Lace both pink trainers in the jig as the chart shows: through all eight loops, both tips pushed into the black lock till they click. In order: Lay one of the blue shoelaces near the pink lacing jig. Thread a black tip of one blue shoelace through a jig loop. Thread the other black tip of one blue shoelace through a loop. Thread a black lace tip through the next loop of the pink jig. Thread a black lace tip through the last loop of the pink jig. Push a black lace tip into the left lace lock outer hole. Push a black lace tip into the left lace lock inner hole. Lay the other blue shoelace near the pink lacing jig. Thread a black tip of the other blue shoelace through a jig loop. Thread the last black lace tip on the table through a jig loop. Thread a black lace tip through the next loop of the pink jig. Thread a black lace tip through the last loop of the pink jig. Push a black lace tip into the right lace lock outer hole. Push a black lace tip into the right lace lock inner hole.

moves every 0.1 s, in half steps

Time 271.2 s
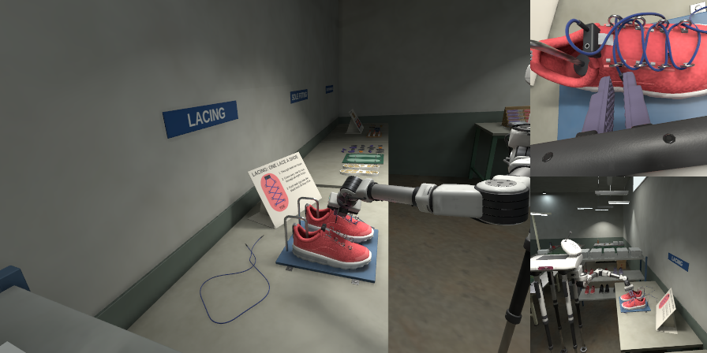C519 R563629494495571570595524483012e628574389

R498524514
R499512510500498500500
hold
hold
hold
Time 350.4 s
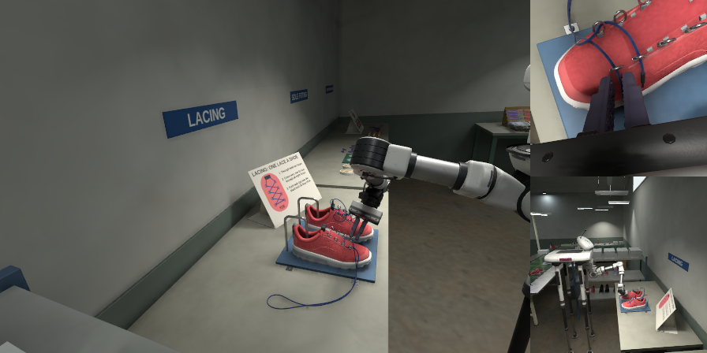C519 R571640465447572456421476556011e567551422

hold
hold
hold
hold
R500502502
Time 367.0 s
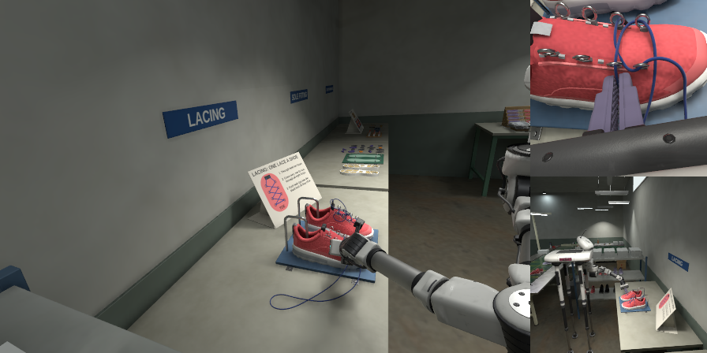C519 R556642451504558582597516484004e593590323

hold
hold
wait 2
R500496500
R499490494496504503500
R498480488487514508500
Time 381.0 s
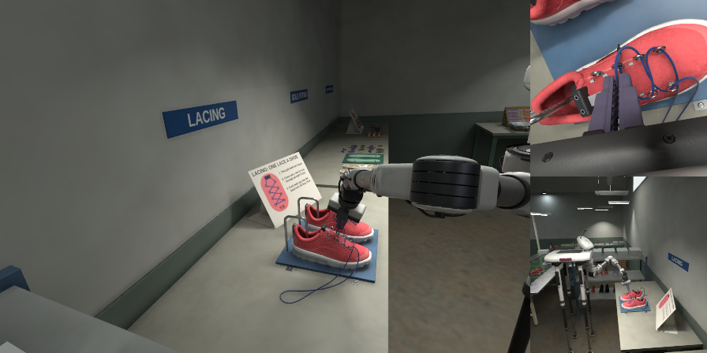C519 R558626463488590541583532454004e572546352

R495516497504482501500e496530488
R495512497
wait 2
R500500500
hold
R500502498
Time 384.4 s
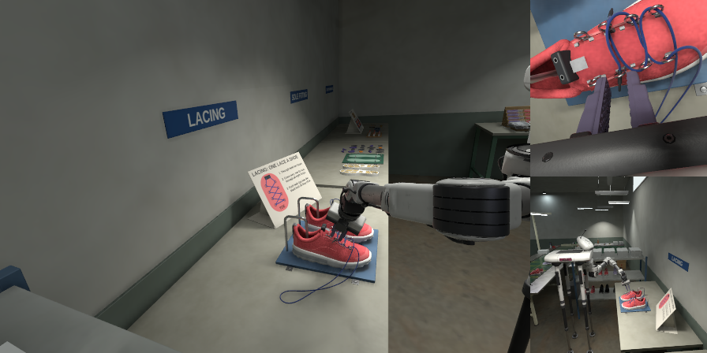C519 R552630453483588544581538456019e576552343

R484518486501508506500
R490522501501504504500
R496520511
R497514508
R499506504
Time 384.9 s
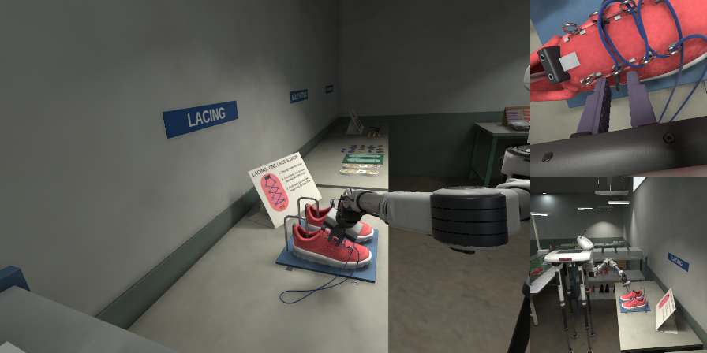C519 R550635454482587545579540454019e575555342

hold
hold
R500500500500500500481
hold
hold
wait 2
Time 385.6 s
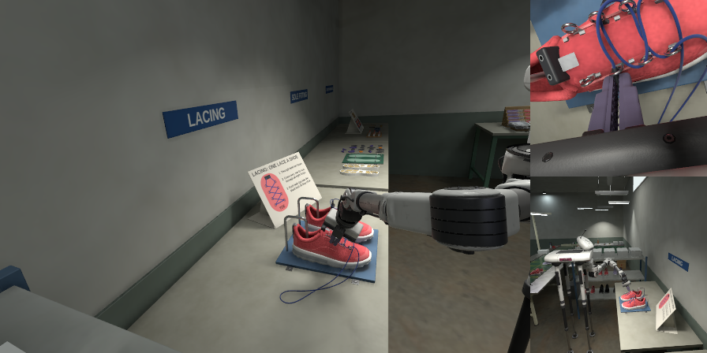C519 R550635454482587545579540454004e575555342

hold
hold
hold
R497506494507494493500
R496516486514488486500
R495524482523482478500
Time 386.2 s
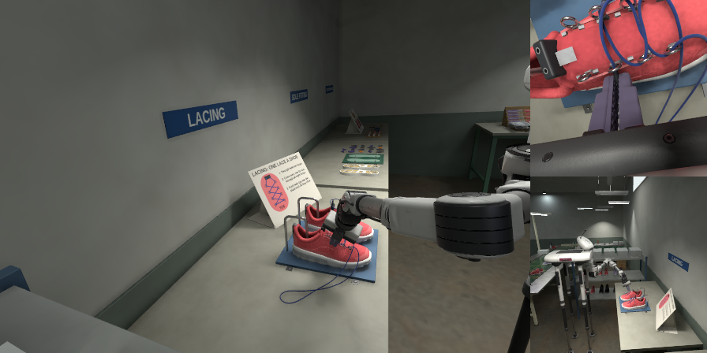C519 R549636452484586548583538459004e577559339

R498528484528478474500
R498528486532478471500
R500526488528480474510
R499516492518488483507
hold
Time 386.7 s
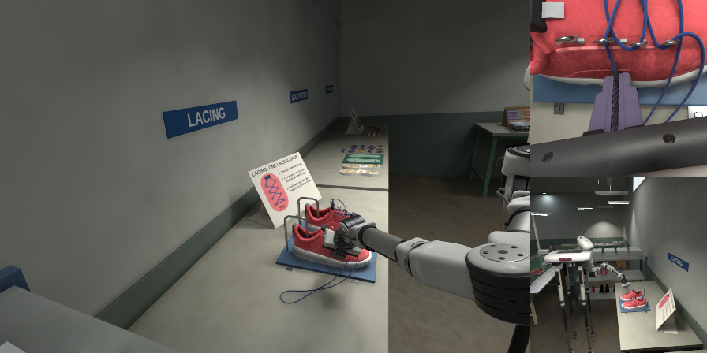C519 R549642449492575566595526482004e584575328

hold
R502498502500500500500
R505490505502500500500
R507482509504500499500
R510474511506500497500
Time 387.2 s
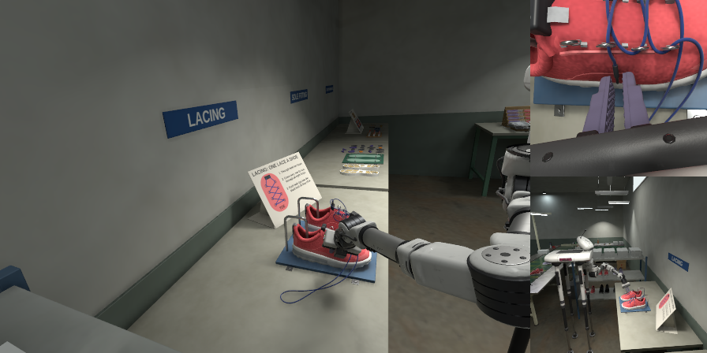C519 R550641450492574567595526482011e585575328

R510472513506500497500
R510472513506500497500
R508478511506500497500
R505486507
hold
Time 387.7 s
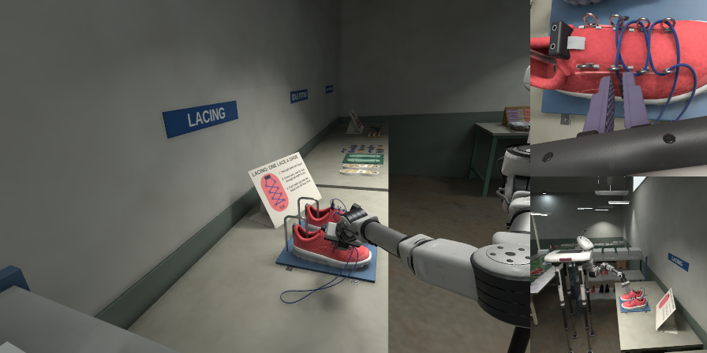C519 R552635453494571570596524484011e585575328

hold
hold
R498506500510506501500
R498510500520512499500
R496514503526514498500
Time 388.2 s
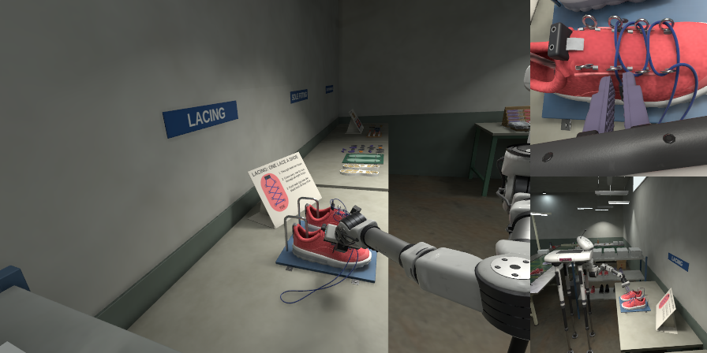C519 R552636453497566575595525481011e587581326

R497514505524512500500
R499512506514508500500
R501508506
R501504506
hold
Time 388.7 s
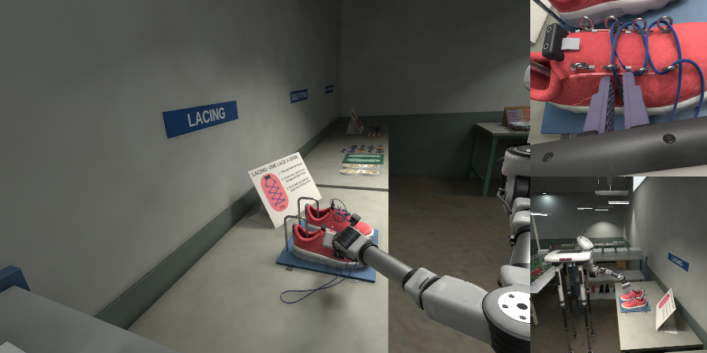C519 R551638454502557582594527479011e591593325

R500502502500500500489
hold
hold
hold
hold
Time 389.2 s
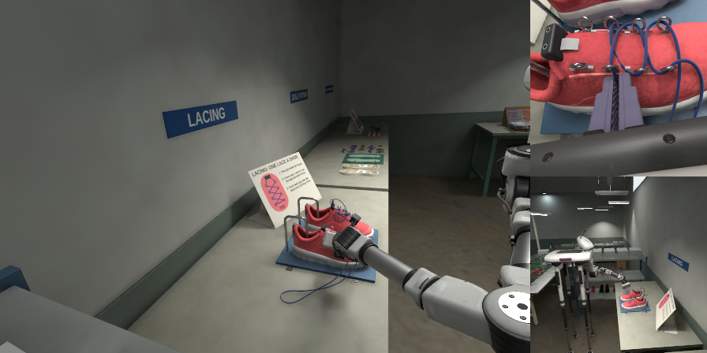C519 R551638454502557582594527478004e591594325

hold
R498496498
R499490492496504503500
R498478486487514506500
R498468484473526510500
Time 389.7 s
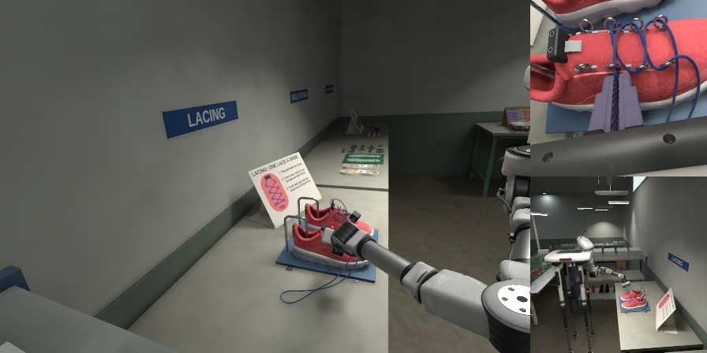C519 R551635452506562578591528471004e590591325

R496458484456540517500
R494452485445554522500
R494450487445560524500
R495454493451562523500
R498460502461570522500
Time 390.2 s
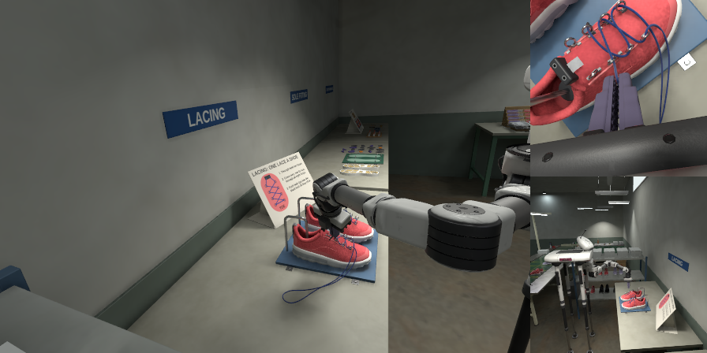C519 R550623449519591536558519421004e574563342

R501464510469578521500
R504468516476582518500
R507472517480582517500
R507476519482582515500
R505480519482586515500
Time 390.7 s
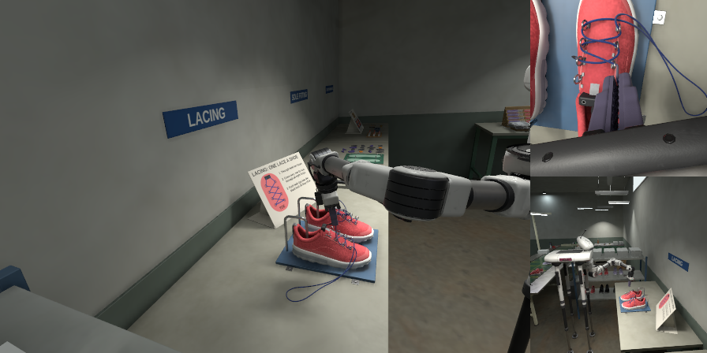C519 R551616453517598502485505401004e566553363

R503492518484588513500
R498504516483588511500
R498512516483584509500
R498516516483582507500
R498518514483582507500
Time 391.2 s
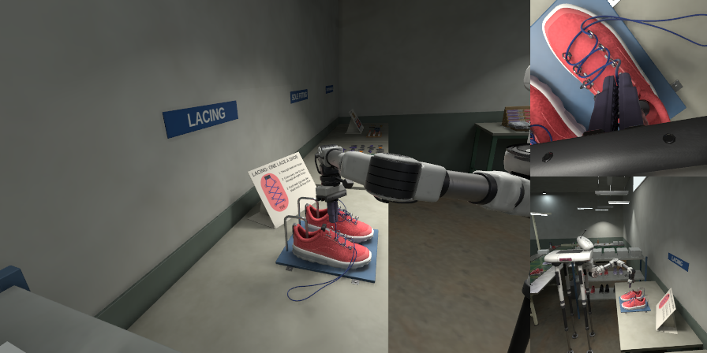C519 R551618458501598479420488441004e563550379

R496518513481584509500
R496518513477582511500
R498518510474578514500
R497518508472578516500
R497518508472574516500
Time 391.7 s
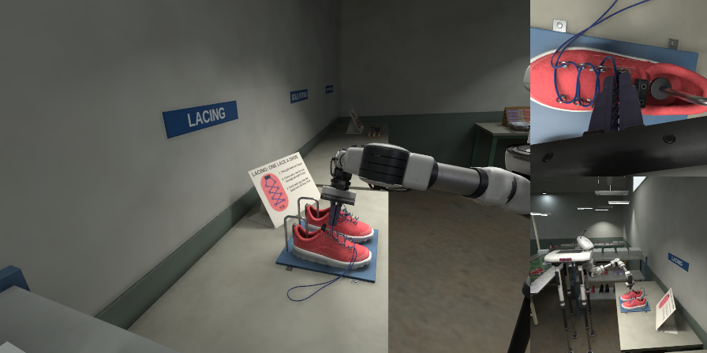C519 R550623460469590468405472513004e563548391

R497518508480558513500e502496524
R499520508487538508500
R501518506494518503500
R501512506498506500500
R501506504
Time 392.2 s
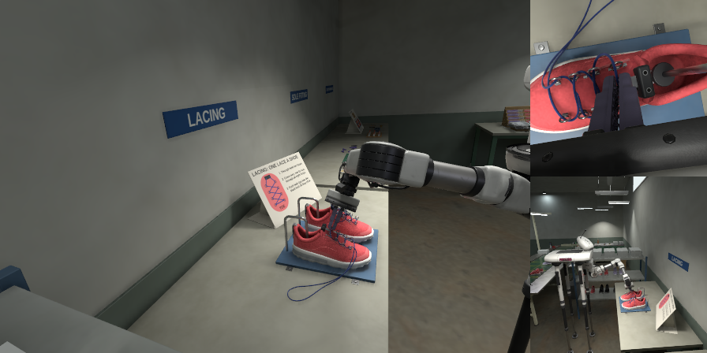C519 R550627462457585469412470538004e563548395

R500502500500500500500
hold
R500500500
hold
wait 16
R501502504502500500500
